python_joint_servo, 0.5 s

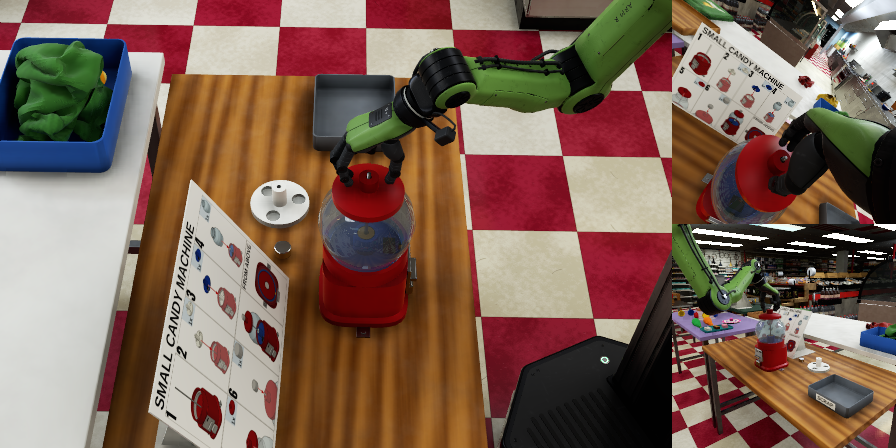R joints 10 17 111 -88 29, 514 -282 305, 0 0 -100, 89 -45 0, 48, tips 15 15 125, 23 78 125, 6 79 125, -10 41 66. Torso joints 897. Base. Camera 993 612 1406, -27 -58 -77, -91 42 1
arm.servo_j([0.172, 0.299, 1.932, -1.531, 0.503])
arm.gripper.move(0.048)
arm.move_thumb(0.015, 0.015, 0.125)
arm.move_index(0.023, 0.078, 0.125)
arm.move_middle(0.006, 0.079, 0.125)
arm.move_ring(-0.010, 0.041, 0.066)
torso.move(0.897)
base.move(0.000, 0.000, 0.000)

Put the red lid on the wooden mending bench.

arm.servo_j([0.165, 0.297, 1.924, -1.515, 0.506])
arm.gripper.move(0.029)
arm.move_thumb(0.015, 0.027, 0.125)
arm.move_index(0.023, 0.066, 0.125)
arm.move_middle(0.006, 0.068, 0.125)
